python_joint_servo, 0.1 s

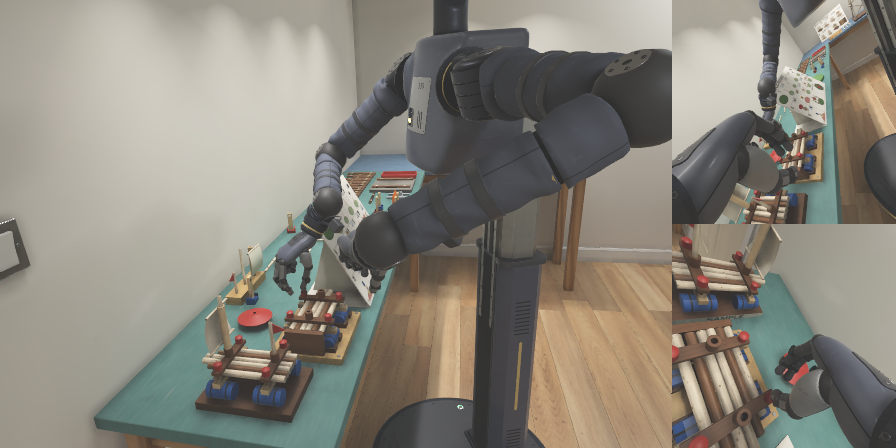R joints 44 30 -89 110 8 -72 77, 421 -29 111, 0 0 -100, 97 23 0, 19, tips 15 30 124, 23 64 125, 6 64 125, -10 40 66, -22 39 60. L joints 74 94 -107 116 148 -55 -107, 294 283 268, 0 -39 -92, 1 92 -39, 20, tips 15 -29 125, 23 -64 125, 7 -65 125, -10 -40 66, -21 -39 60. Torso joints 829. Base. Camera 429 975 620, -11 -94 -33, -99 14 -7
right.servo_j([0.762, 0.517, -1.561, 1.921, 0.145, -1.263, 1.352])
right.gripper.move(0.019)
right.move_thumb(0.015, 0.030, 0.124)
right.move_index(0.023, 0.064, 0.125)
right.move_middle(0.006, 0.064, 0.125)
right.move_ring(-0.010, 0.040, 0.066)
right.move_little(-0.022, 0.039, 0.060)
left.servo_j([1.288, 1.636, -1.867, 2.028, 2.576, -0.958, -1.875])
left.gripper.move(0.020)
left.move_thumb(0.015, -0.029, 0.125)
left.move_index(0.023, -0.064, 0.125)
left.move_middle(0.007, -0.065, 0.125)
left.move_ring(-0.010, -0.040, 0.066)
left.move_little(-0.021, -0.039, 0.060)
torso.move(0.829)
base.move(0.000, 0.000, 0.000)

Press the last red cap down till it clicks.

right.servo_j([0.736, 0.511, -1.576, 1.870, 0.108, -1.227, 1.366])
right.gripper.move(0.024)
right.move_thumb(0.017, 0.024, 0.126)
right.move_index(0.023, 0.065, 0.126)
right.move_little(-0.021, 0.039, 0.060)
left.servo_j([1.291, 1.625, -1.864, 2.017, 2.579, -0.962, -1.867])
left.move_little(-0.021, -0.039, 0.059)
torso.move(0.828)
